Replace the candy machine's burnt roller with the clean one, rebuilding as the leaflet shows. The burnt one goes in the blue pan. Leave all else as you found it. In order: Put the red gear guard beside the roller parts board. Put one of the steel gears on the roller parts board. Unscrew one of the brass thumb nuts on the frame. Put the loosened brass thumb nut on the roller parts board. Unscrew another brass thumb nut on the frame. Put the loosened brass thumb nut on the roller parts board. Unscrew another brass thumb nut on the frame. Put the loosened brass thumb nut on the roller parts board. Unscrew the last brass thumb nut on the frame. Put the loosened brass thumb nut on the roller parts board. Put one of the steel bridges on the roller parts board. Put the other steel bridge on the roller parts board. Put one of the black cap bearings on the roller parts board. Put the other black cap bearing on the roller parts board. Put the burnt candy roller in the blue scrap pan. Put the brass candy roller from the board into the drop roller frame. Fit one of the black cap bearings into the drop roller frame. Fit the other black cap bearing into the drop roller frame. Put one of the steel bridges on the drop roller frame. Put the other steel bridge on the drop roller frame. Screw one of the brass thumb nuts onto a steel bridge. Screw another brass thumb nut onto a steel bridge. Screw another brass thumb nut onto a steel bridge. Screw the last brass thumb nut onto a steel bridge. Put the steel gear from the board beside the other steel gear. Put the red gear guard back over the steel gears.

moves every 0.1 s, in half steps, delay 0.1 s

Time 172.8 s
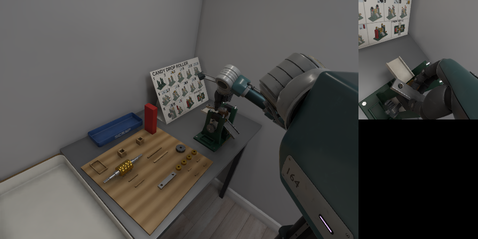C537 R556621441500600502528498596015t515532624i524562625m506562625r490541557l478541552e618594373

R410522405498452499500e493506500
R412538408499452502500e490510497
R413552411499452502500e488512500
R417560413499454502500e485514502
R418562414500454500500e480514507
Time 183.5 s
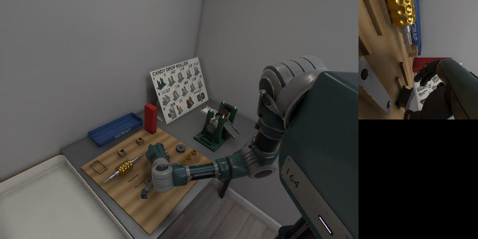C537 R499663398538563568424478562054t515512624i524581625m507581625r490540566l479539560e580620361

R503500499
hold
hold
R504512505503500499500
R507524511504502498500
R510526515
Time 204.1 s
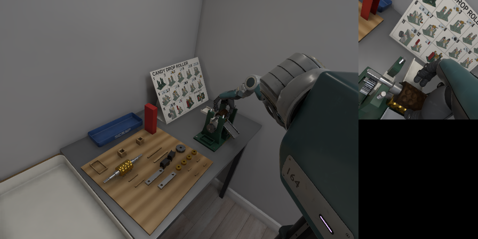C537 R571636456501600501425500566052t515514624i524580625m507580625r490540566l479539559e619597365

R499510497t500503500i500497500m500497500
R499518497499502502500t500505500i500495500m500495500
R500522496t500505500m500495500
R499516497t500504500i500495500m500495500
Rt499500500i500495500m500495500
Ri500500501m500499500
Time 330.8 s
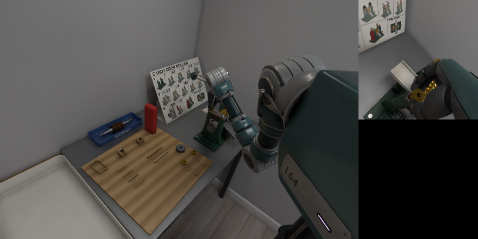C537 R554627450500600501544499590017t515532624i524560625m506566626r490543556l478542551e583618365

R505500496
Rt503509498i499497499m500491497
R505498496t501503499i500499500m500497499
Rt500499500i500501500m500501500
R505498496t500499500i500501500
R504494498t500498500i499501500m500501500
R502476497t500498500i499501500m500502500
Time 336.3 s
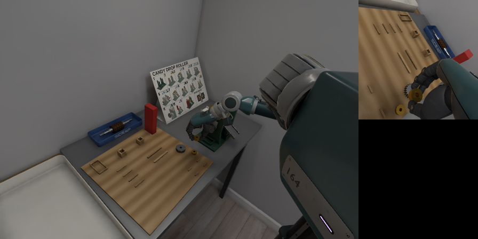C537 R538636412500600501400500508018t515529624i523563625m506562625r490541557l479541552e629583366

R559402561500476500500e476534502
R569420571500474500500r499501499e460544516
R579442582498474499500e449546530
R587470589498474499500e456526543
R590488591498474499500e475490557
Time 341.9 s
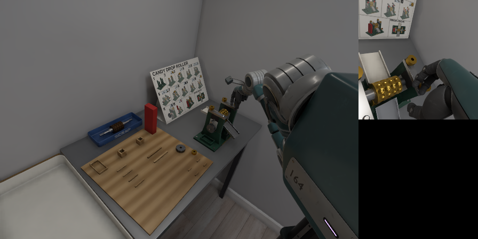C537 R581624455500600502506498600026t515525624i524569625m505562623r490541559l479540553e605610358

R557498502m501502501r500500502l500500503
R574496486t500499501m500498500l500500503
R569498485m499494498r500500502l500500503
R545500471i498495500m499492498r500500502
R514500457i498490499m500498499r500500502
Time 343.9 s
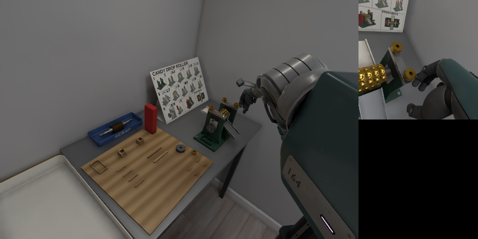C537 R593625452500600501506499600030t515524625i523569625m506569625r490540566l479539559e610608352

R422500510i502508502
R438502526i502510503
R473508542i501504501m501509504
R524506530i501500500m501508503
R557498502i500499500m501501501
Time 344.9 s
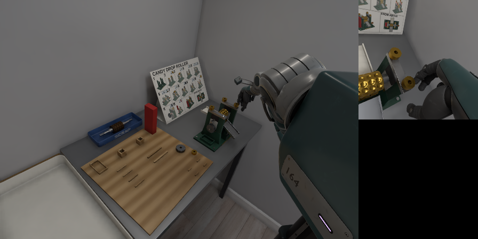C537 R594626456500600501506499600033t515524625i524573626m506570626r490540566l479539559e610608356

R443500494i500499500m500501500
R426500507i501502500
R424500511i502508502
R439502529i502510502
R473508542i501503501m501510504
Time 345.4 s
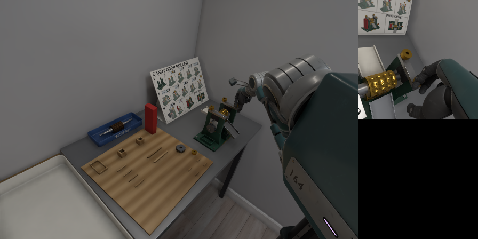C537 R585625453500600502507498600026t515524625i523568625m505562622r490540566l479539559e606611356

R522506529m502510504
R554498504i500499500m501502501
R547496500m500499499
R521498512m499495498
R501500514m499493498
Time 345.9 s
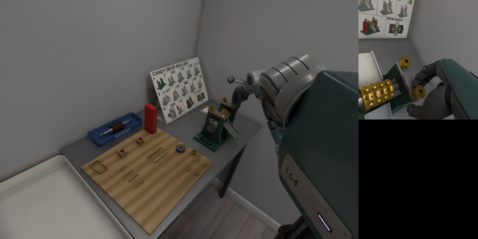C537 R588626460500600501506499600034t515524625i524571626m507574626r490540566l479539559e607609360

Ri499499499
R497500501m500499500
Rm500501501
Rm500501500
R497498489m500501500
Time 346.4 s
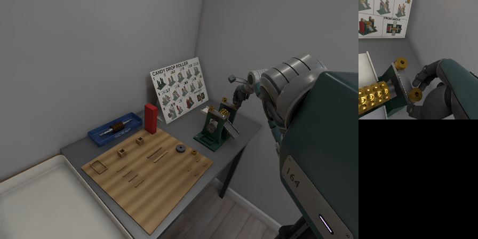C537 R588626461500600501506499600031t515524625i523570625m506569625r490540566l479539559e607608361

R497498477
R511498474
R537500480
R547500476i500495500m500496499
R532500461i499491500
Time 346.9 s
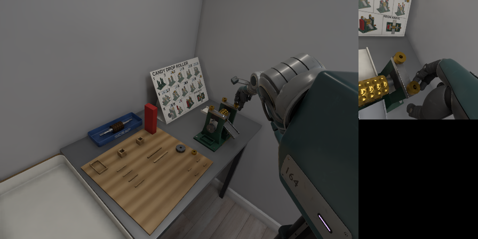C537 R593626457500600501506499600035t515524625i524576626m506570625r490540566l479539559e609608356

R493498461i499490499
R457498482i499496499
R433500502i500501500
R423502508
R433502523i502510502m501502501
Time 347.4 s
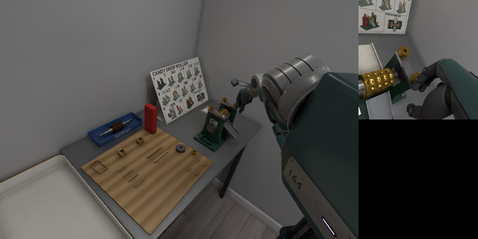C537 R589625452501600501508499600025t515524625i522562624m505565623r490540566l479539559e608610354

R454506554m501510503
R500508558i500502500m501512504
R544502531i500499500m500505502
R554496500m500499500
R532496489
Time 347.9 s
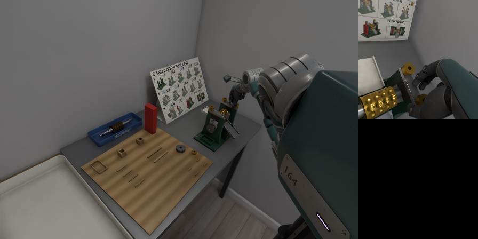C537 R585627462500600501506499600033t515524625i524570625m506572626r490540566l479539559e605609363

hold
hold
hold
hold
hold
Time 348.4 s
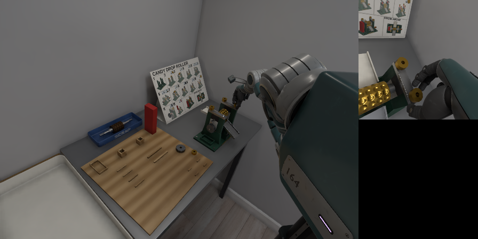C537 R588626461500600501506499600031t515524625i524570625m506570625r490540566l479539559e607608361

R499496483
R502496473
R524498475
R545500487
R544500505i498493499m500497499
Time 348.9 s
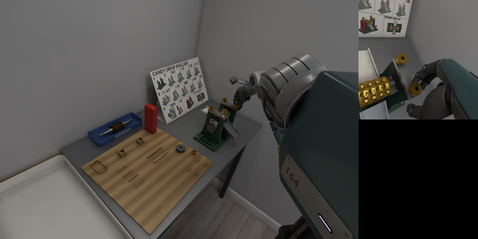C537 R590626458500600501506499600035t515524625i525577626m506571626r490540566l479539559e608609358

R519500518i498491499
R474498520i499497499
R448502509i500501500
R453500500
hold
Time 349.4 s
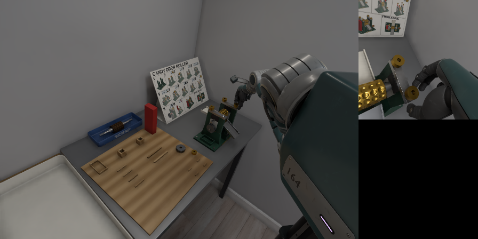C537 R589626461500600501506499600031t515524625i523569625m506570625r490540566l479539559e608608361

hold
hold
hold
R497500498500456500500
R498500496500414500500e553458506
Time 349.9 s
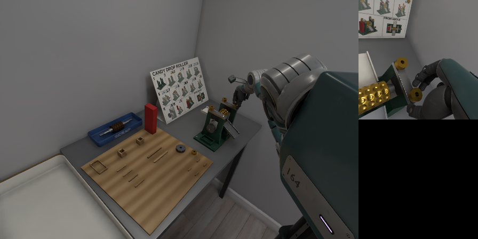C537 R587627461500600501497499600031t515524625i523570625m506570625r490540566l479539559e609607361

R505498496500392500500
R503496499502388501500e545444538
R500496500502388501500
R497496501502388501500
R497496498500388500500
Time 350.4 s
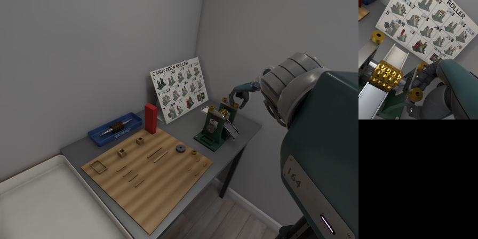C537 R588627461501600500417501556031t515524625i523570625m506570625r490540566l479539559e620593370

R498496499500388500500e486444594
R498498499499388502500
R497498498499388502500
R497496498500388500500
R498498496500388500500
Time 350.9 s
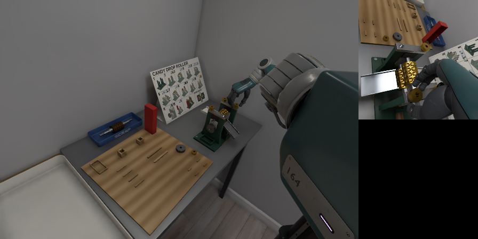C537 R588627462500600501404501472031t515524625i523570625m506570625r490540566l479539559e616582389

R498498496500388500500
R499498497501396498500
R499496497501432498500
R500496496499472497500
hold
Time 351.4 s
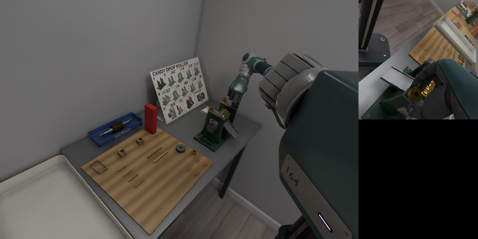C537 R588627462500600501451501413031t515524625i523570625m506570625r490540566l479539559e605570405

hold
R498500496500500500500
hold
hold
R498498496500502500500t500507499i500495500m500496500
R498498496500504500500
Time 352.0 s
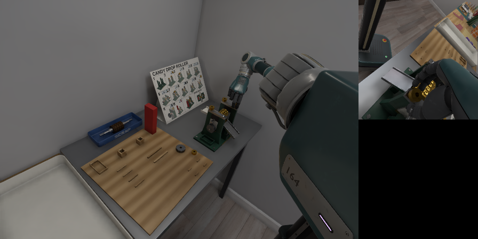C537 R588627462500600501452501412031t515524625i523570625m506570625r490540566l479539559e605570405

R498498496500506500500t500506500i500495500m500496500
R498498496500516500500t500499500i500495500m500496500
R499498495500552500500i500495500m500496500
R499500495501592498500i500500499m500495500
R500500496500616500500t501506499i500498499m500499499r500500499
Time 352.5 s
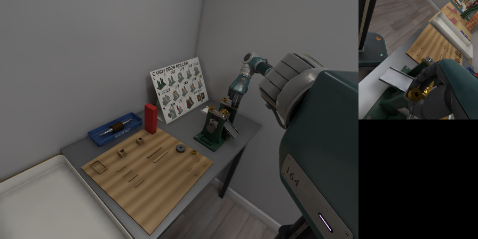C537 R588627462501600500439501421021t514527624i524563626m506564625r490540566l479539559e607572403

R499500497502622501500t501512498i499496499m500496498r500500497l500501498
R499500497502622501500t502516496i499492498m500494497l501500497
R498498496500622500500t503514496r500500497l501501497
R496500495500622500500t505514496i498492497m500492497r500500497l501501497
R498500496502624501500i498492498r500500497e509560407
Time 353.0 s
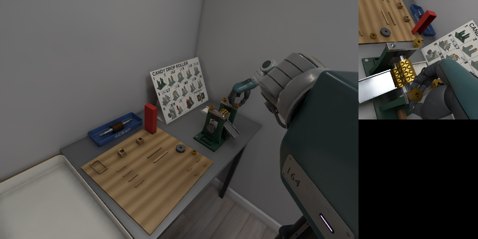C537 R588627462501600500402501522018t511531624i524562625m507565625r490540563l479540556e620589376

R498498496503624499500m499491497r500500497l500500498
R498500499500622500500i499495499r500501497l500500498e479556434
R500500500500622500500t508513497m499489496l500500498
R499500502500624500500e441560479
R503500502501624498500i498498499r500501498l500501498
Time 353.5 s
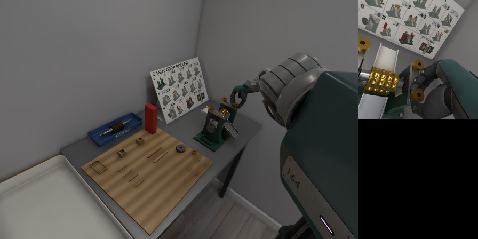C537 R587626461500600500460500592016t511531624i524559625m506566626r490541558l479540553e616600362

R506498501501616498500
R508498498499578497500t499509497m499488495
Rt498509497m499489496r499501499l500501499
R509498493499508497500m499488495
Rt500512496i500499500m499487495r500502499
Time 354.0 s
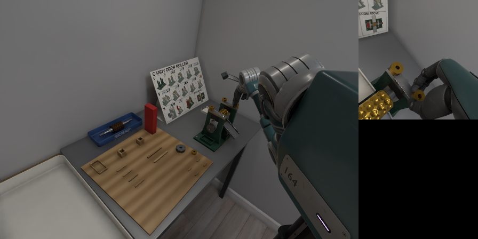C537 R586626462500600502534498594014t517533624i523557624m507566626r490542556l478541551e602610363

hold
Rt500506499i500499500m499493498r500501500
Rt500499500i499500500m500499500r500499500
R510498494t500499500i499501500m500501500
Rt500498500i499502500m500501500
R508486495t500498500i500503500m500502500
R508466495497500498500t500497500i499503500m500502499
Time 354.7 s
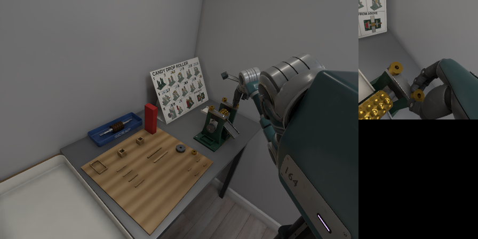C537 R586626462500600502535498594017t517531624i523559625m507568627r490542556l478542550e602610363

R498456487498494499500t499491500i500510500m500507499r500498503l501498502
R478464475497482501500t498492500i500510500m500504499r500498506l501498505
R452482455498468499500r500499505l500499504
R430492438498454499500t499497500r500500503l500499502
R414498421500442500500r500500502l500499504
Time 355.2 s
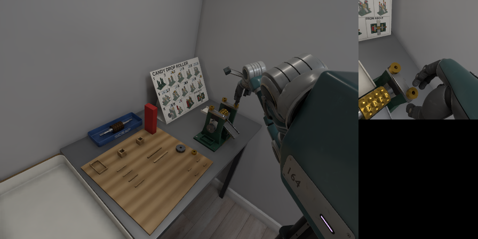C537 R582619456501600501521499598035t516522624i523572625m507573625r490540561l478540555e605609361

R407498410500434500500r500500502
R399500403499430502500r500500502l500500504
R398500402499428502500r500500502
R402508407497428501500r500500502
R409522414498428499500r500500502l501500500
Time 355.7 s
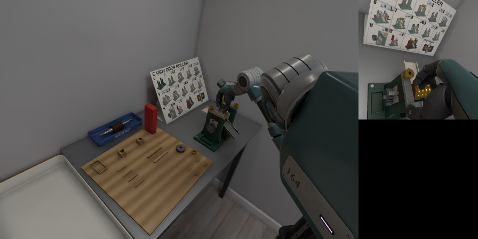C537 R560618436500600502470499595037t515521624i523572625m507573625r490540564l478539559e608610352

R422552428500428500500e534478483
R439584445499428502500e566448499
R457612456499428502500e578426525
R465626461499430502500e552442538
R469628465499438502500e516476535
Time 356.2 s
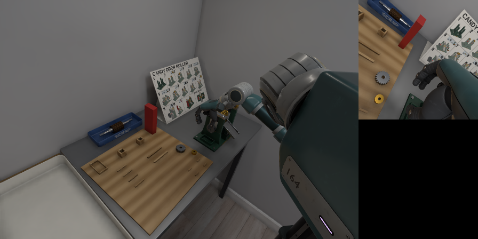C537 R542634420501600501420500560037t515521624i523572625m507573625r490540566l479539559e620601350

R473622475499450502500e490502529
R482604483500466500500
R492580490
R498550496
R499524497
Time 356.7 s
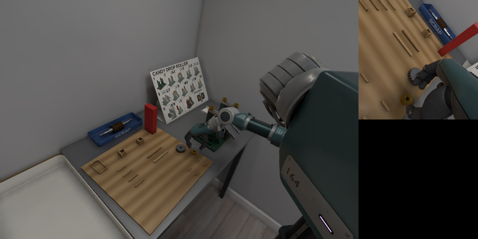C537 R537661415501600501404501527037t515521624i523572625m507573625r490540566l479539559e620599356

hold
hold
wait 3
R500500500
hold
hold
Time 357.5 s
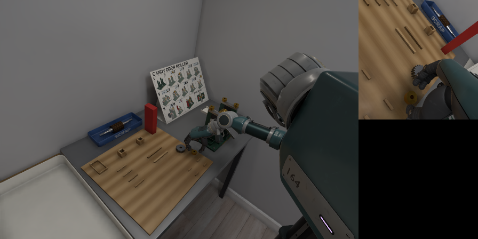C537 R537664415501600501404500527037t515521624i523572625m507573625r490540566l479539559e619600355

hold
R498510499t500502500i500499500m500497500
R498522499t500505500i500497500m500495500
R498526499m500495500
R499522497t500504500i500497500m500495500
R498512496t499504500i500497500m500495500
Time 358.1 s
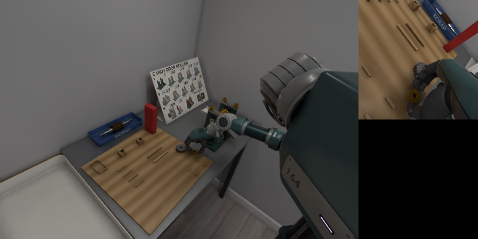C537 R538668415501600501404500527029t516525624i523570625m507569625r490540566l479539559e618601355

Ri500497500m500495500
Rt500504500i500497500m500495500
Rt500499500i500497501m500499500
Ri500497501
Ri500495500
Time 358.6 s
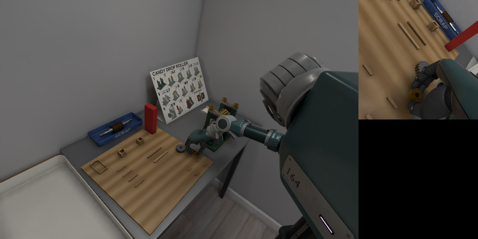C537 R537669415501600501404500527022t515527625i523565626m507564626r490540566l479539559e618602355

Ri500494500
R499496497i500494500
R499478497500498500500t501505499i500498499m499497499
R500452500t501510498i499498498m499495498r500500498l500500498
R504418505500490500500t501509498m500497498r500500497
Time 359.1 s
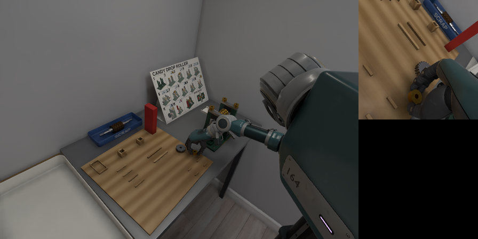C537 R538667415501600501403500526020t515527624i524561626m506563625r490540566l479539559e619600356

R511394509500478500500t501508498i499496499m500497499l500500497e534450541
R521378515500462500500t501509498m500496499r500500497e538432562
R525370520500452500500t501510498i499494499m500495499r500500497l501501498e525438564
R528366524500446500500t501511497i499493498m500494498r500500497l501501498e502470552
R530370527500446500500t501513497m500493498r500500497l501501498e474506543
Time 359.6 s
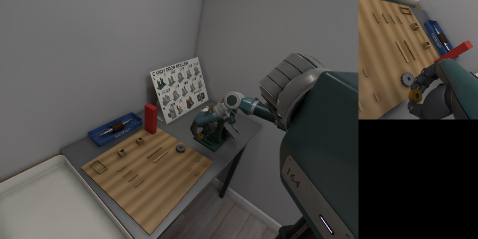C537 R541642418501600501400501504018t515529624i523561626m506562625r490540561l479539556e626588365

R541390533500446500500t501514496i499493497m499493497l500500498e459522545
R557416545498446499500i499495498r500501497l500500498e457516553
R575452561498448499500l500500498e471490560
R586480570498450499500r499501498l500501498
R580500561498458499500
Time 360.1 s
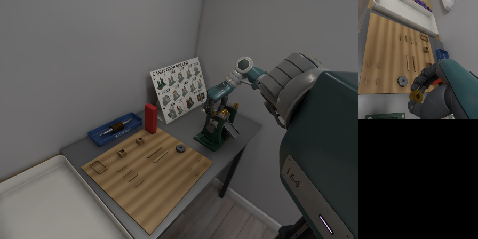C537 R554618428500600501409500459017t516529624i523560625m506562625r491541557l479540552e619589376

R562510548500468500500
R535526528501480498500t500513497r500502499l500501499
R516536512t499512497
R504530500t499510497i500496499m500494497
Rt499509498i500497500m501494498
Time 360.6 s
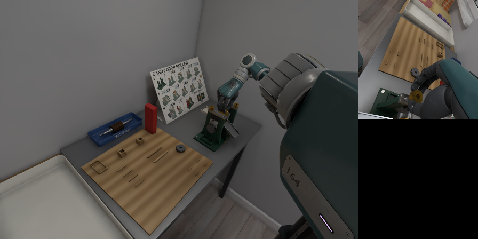C537 R567622439500600501421501438017t515529624i523560625m506562625r490543556l478542551e619583384

hold
Ri499497499m500494498
hold
R498502496
R497506493
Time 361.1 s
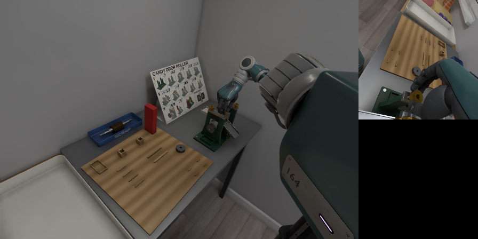C537 R568624439500600501421501438017t514529624i523559625m506563626r490543556l478542551e618584384

R498508492
R497508493
R498508496500524500500t501511497
R497504498500568500500
R495502497500602500500
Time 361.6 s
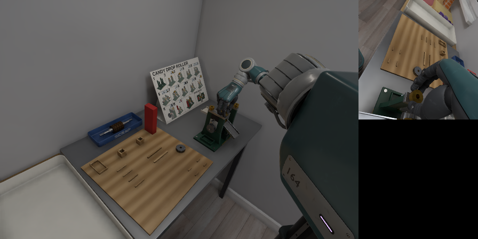C537 R568625438501600501415501447017t515529624i523560625m506563625r490543556l478542551e620587379

R496502500500618500500t500512497i500496499m500493497
R496502500500620500500t501514496m500492497e505550405
R496502500500620500500
R497502501502620501500e481552414
R497502501502620501500
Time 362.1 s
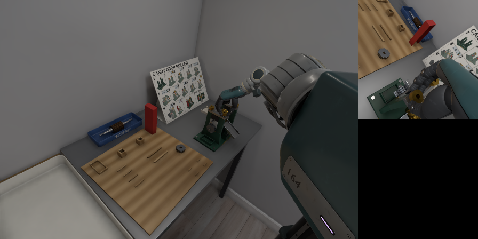C537 R567625438501600500405501532017t514529624i524559625m507563625r490543556l478542551e622596361

R497502501502620501500e444562441
R497502501500620500500
R499500502500596500500
R500496500500554500500
hold
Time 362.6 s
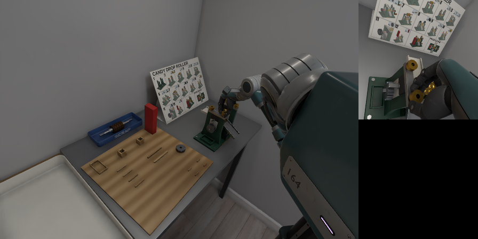C537 R567625439500600501473499596017t514529624i524559625m507563625r490543556l478542551e609610348

R498496499
hold
hold
R502498497t501507498i499498499m499496498
R504500493t500501500i500501500m500499500
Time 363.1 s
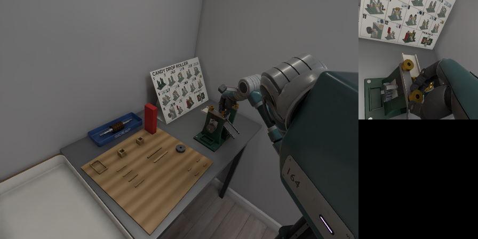C537 R567625439500600501481499598017t515529624i524559625m507563625r490543556l478542551e607611348

R506500482t500499500m500501500
R512500472t500498500i500501500m500501500
R533500480500500500500t500497500i500501499m500500499e501502475
R552500491t500497500i499498499m500498499e487510478
R548502478t500496500i498499498m500499498r500499504l500499503e473518470
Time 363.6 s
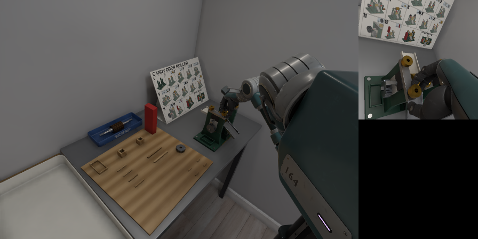C537 R570625437500600502480498598029t515527624i527573627m507568626r490543556l478542551e608611344

R526502460498500499500t500497500i497495497m500503499e462524461
R482502459i497496498r500498507l501498506e437534477
R446502477i499497499m499501500l500499503e411542501
R424502487i500500501r500501503e395544512
R421504493i502507502r500500502l500500502e392538513
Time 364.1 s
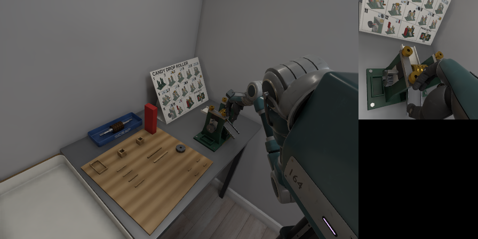C537 R571625431500600502482498598026t515524624i521562623m506568624r490541563l478540556e596618337

R435506512i502509502m501505502r500500502e406526526
R468508535m501510504e433514539
R518504532i501500500m501505502r500499501l500500501e479502532
R555498514i500499500m501501500r500499501
R571496505m500499500l501500501
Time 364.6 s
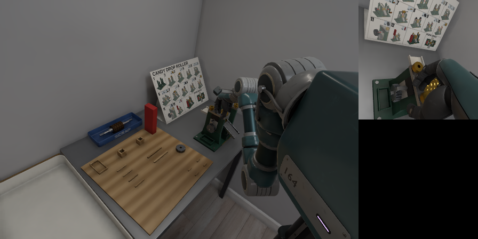C537 R564626436500600501481500598033t515523624i524570625m506572626r490540565l478540558e577623344

R570498504
R551500484m499494499e504500489
R523502462i499493499m500498499l500499501e469508474
R478500463e428516480
R445500479i500498500m500501500e402514500
